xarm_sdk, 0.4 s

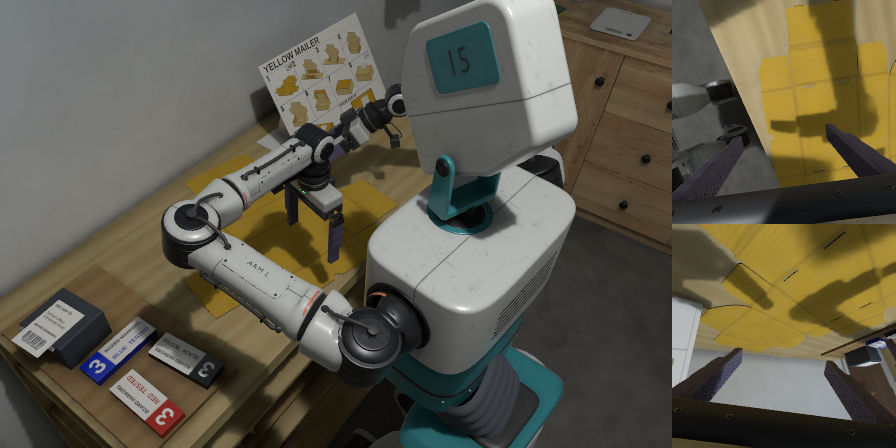R 577 -168 153, 53 61 -59, -60 76 24, 128. L 395 6 135, 5 -1 -100, 99 -11 5, 128. Base. Camera -229 599 1025, 49 -52 -70, -73 -69 0
right.set_servo_cartesian([577.0, -167.7, 153.0, 157.5, 50.2, -159.6])
right.set_gripper_position(850)
left.set_servo_cartesian([395.0, 6.3, 134.7, 177.0, 0.0, 83.8])
left.set_gripper_position(850)
base.move(0.0, 0.0, 0.0)

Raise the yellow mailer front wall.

right.set_servo_cartesian([552.7, -144.6, 130.5, 147.8, 26.0, -172.9])
left.set_servo_cartesian([395.1, 6.6, 134.8, 177.1, 0.1, 83.8])
